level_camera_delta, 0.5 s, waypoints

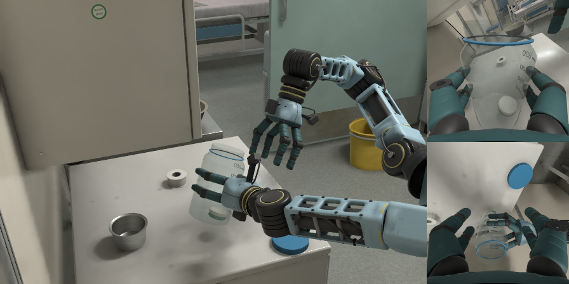R 112 509 906, -35 85 -39, 44 -21 -87, 88, tips 19 -52 131, 19 52 131, -19 52 131, -19 -52 131. L -10 544 855, -47 23 85, 84 41 35, 89, tips 19 53 131, 19 -52 132, -19 -52 132, -19 53 132. Camera 675, -2 46 89, 100 4 0

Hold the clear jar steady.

R537592418533497477501t500500500i500500500m500500500r500500500 L511529512535515463485t500482502i500525501m500524501r500475500
